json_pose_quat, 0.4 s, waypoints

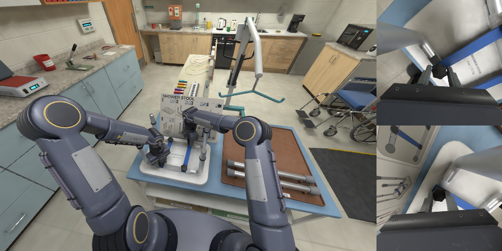R 538 91 85, 1 1 -100, -82 -58 -1, 30. L 371 224 73, 0 0 -100, 77 -64 0, 40. Base. Camera 51 16 727, 69 12 -71, 18 -98 0
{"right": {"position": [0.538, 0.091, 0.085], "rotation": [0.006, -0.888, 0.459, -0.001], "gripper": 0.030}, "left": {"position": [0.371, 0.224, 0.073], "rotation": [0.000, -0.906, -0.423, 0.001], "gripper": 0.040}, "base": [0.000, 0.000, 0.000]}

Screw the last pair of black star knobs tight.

{"right": {"position": [0.538, 0.089, 0.072], "rotation": [0.000, -0.996, 0.087, -0.001], "gripper": 0.045}, "left": {"position": [0.371, 0.223, 0.073], "rotation": [0.001, -0.999, -0.038, -0.001], "gripper": 0.000}}
